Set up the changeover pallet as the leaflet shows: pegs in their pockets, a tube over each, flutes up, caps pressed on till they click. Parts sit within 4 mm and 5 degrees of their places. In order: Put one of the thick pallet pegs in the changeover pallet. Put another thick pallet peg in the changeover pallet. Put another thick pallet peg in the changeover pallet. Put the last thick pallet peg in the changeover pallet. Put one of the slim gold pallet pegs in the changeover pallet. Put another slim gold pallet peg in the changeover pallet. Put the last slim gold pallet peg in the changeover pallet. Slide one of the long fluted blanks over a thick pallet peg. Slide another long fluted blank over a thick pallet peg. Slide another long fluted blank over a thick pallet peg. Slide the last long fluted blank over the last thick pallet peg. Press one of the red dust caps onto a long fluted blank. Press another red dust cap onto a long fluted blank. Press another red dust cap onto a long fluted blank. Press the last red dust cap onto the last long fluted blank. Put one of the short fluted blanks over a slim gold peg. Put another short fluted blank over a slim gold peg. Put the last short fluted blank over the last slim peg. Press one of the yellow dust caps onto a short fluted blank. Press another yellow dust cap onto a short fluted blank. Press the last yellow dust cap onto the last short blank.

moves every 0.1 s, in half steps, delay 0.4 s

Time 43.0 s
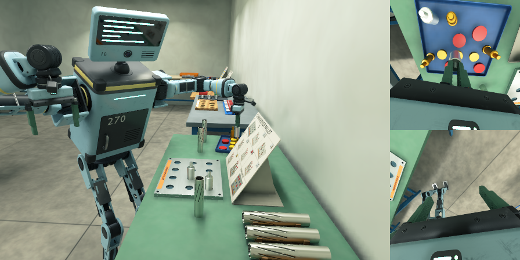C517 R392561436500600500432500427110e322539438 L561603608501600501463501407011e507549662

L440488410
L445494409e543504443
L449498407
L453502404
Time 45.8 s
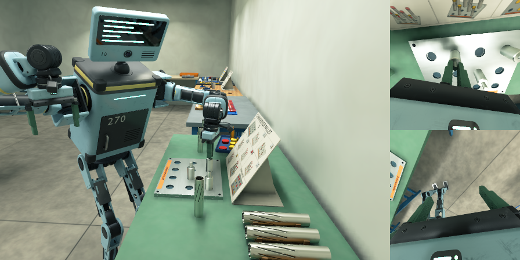C517 R392561436500600500432500427110e322539438 L518615515499600500464499407011e529562591

hold
hold
L500500500
hold
hold
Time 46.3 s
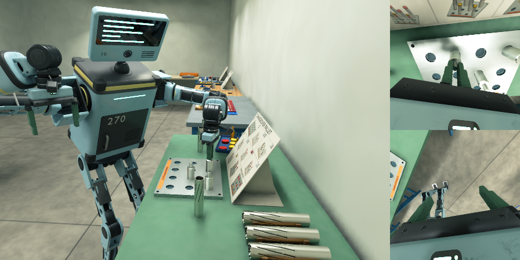C517 R392561436500600500432500427110e322539438 L518616515499600500464500407011e529563591

hold
L500500500500500500513
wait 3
L500492500
L500470500
L509452511500500500508
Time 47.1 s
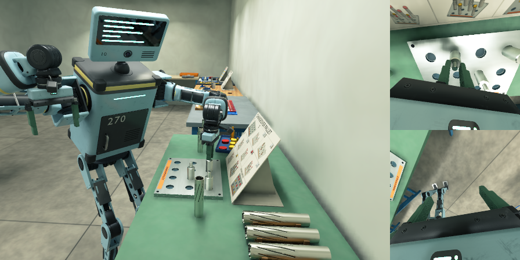C517 R392561436500600500432500427110e322539438 L518616515499600500464500407024e529563591

L526450537
L543462564
L553480577
L556494583
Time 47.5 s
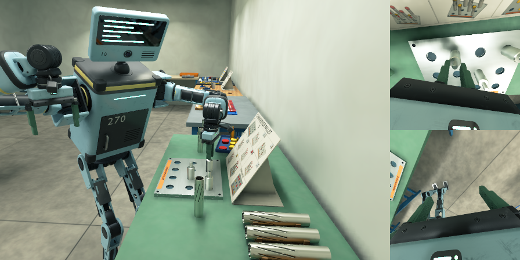C517 R392561436500600500432500427110e322539438 L519610516499600500463499407030e530560592

L556498585e496488584
L557498581
L558498584
L558500586
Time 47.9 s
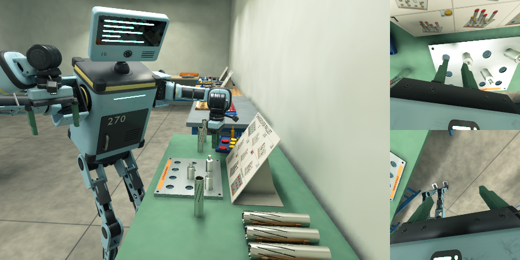C517 R392561436500600500432500427110e322539438 L530605532499600500463499407032e531558608

L556498583
L557498581
L558498584
L558498586
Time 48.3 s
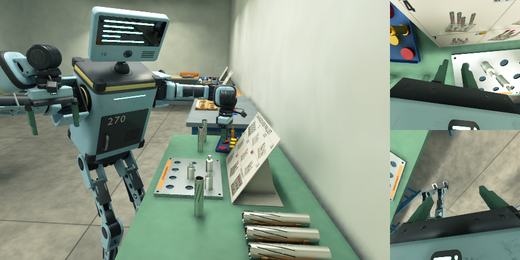C517 R392561436500600500432501427110e322539438 L541604548499600500463499407032e528556626

L556498583
L556498583
L557498581e479486538
L558498584
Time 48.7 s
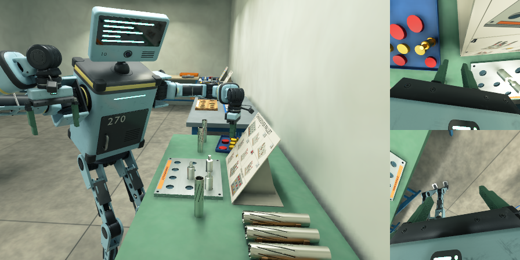C517 R392561436500600500432500427110e322539438 L555604570499600500463499407032e523555639

L558498584
L558500586
L558498584
L558498584502500498500
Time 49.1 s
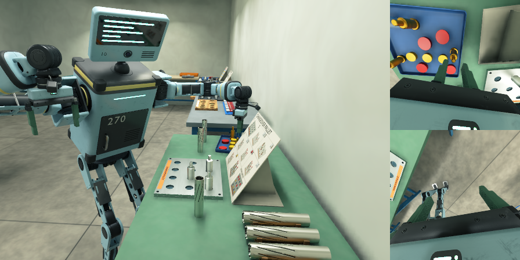C517 R392560436500600500432500427110e322539438 L566603586499600500463499407032e519553647

L559498582
L555498579500500498500
L550502571
L539506557
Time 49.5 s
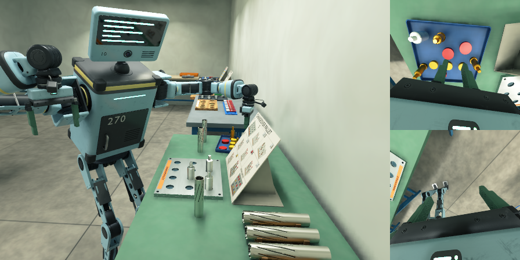C517 R392561436500600500432500427110e322539438 L579603605499600500463499407032e517552650

L526514535
L514516520
L505510507
hold
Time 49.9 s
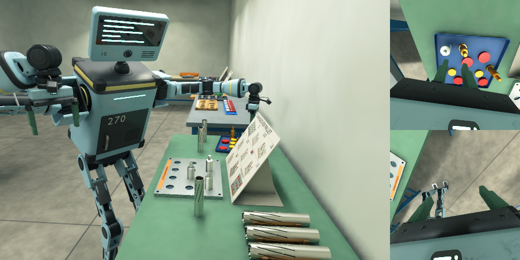C517 R392561436500600500432500427110e322539438 L591603623499600500463499407032e518553648

hold
L498516500
L496534500
L496544500
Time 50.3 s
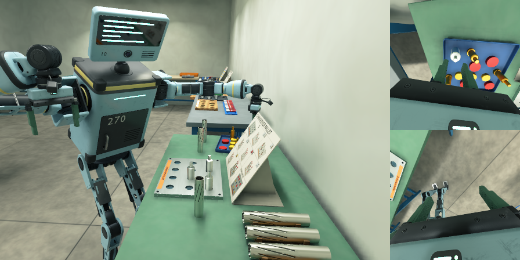C517 R392561436500600500432500427110e322539438 L593606626500600500463500407032e519553647

L498542500
L498532500
L500522500
hold
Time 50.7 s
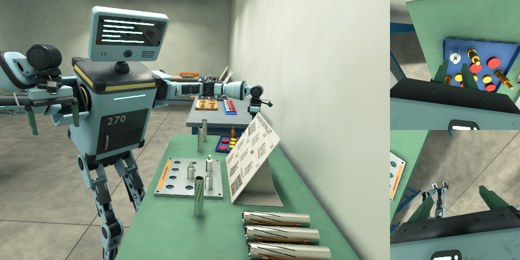C517 R392561436500600500432500427110e322539438 L592611626500600500463500407032e518555647

L500504500
hold
L498500500500500500468
hold
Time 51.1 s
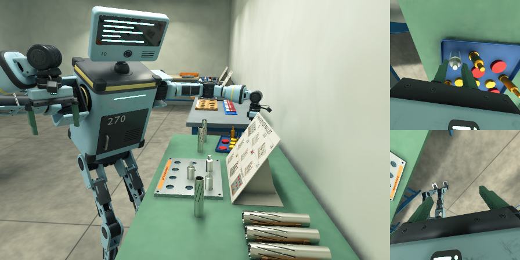C517 R392561436500600500432500427110e322539438 L592617626500600500463500407032e518556647

hold
hold
hold
hold
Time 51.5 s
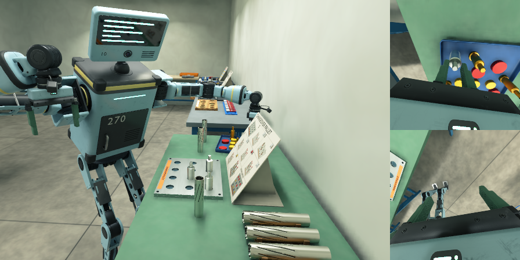C517 R392561436500600500432500427110e322539438 L592617626500600500463500407012e518556647

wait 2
L500474500
L494448499
L468436494
L439440489
L418464478
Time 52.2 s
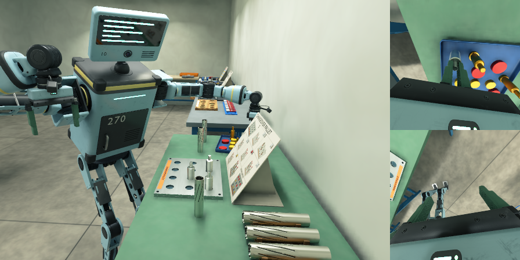C517 R392561436500600500432500427110e322539438 L592613626500600500463500407011e518556648

L410490465
L414502447
L423504434
L431506423
